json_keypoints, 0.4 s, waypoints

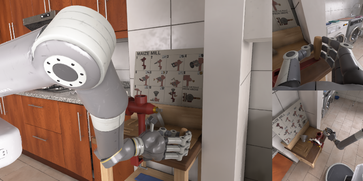R 622 -298 78, 92 -38 -8, -39 -90 -18, 20, tips 0 -23 175, 30 19 178, 0 20 178, -30 19 178. Base. Camera 10 -628 389, 73 66 -18, 66 -75 -4
{"arm": {"points": [511.5, -252.3, 87.8, 629.8, -279.8, 81.4, 614.2, -316.0, 74.2], "thumb": [0.0, -23.1, 175.2], "index": [30.3, 18.7, 177.6], "middle": [0.0, 20.3, 178.1], "ring": [-30.3, 18.6, 178.0]}, "base": [0.0, 0.0, 0.000]}

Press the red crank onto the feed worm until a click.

{"arm": {"points": [504.8, -273.3, 103.8, 621.7, -296.1, 84.4, 613.1, -317.1, 73.6], "thumb": [0.0, 7.0, 160.8], "index": [30.3, 4.0, 171.9], "middle": [0.0, 3.3, 172.2], "ring": [-30.3, 2.6, 172.1]}}
